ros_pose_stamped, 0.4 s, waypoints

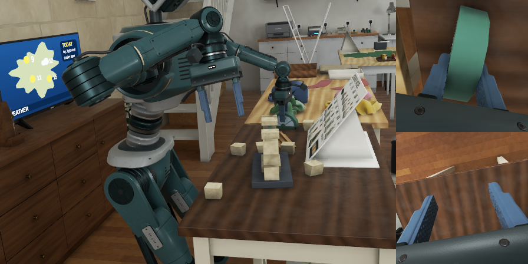R 303 -364 289, 19 -19 -96, -98 -1 -19, 66. L 355 572 48, -1 1 -100, -19 -98 0, 32. Base. Camera 522 -1350 522, -27 93 -26, 96 26 -7
right_pose: {position: {x: 0.3035, y: -0.3641, z: 0.2892}, orientation: {x: 0.698, y: -0.703, z: 0.133, w: 0.001}}
right_gripper: {position: 0.0656}
left_pose: {position: {x: 0.3549, y: 0.5721, z: 0.0481}, orientation: {x: -0.995, y: 0.096, z: 0.004, w: 0.002}}
left_gripper: {position: 0.0315}
base: {forward: 0.0000, left: 0.0000, turn_left: 0.000}

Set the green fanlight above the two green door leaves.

right_pose: {position: {x: 0.3033, y: -0.3642, z: 0.2890}, orientation: {x: 0.698, y: -0.703, z: 0.133, w: 0.001}}
left_pose: {position: {x: 0.3548, y: 0.4875, z: 0.1690}, orientation: {x: -0.975, y: 0.224, z: 0.000, w: 0.001}}
left_gripper: {position: 0.0233}
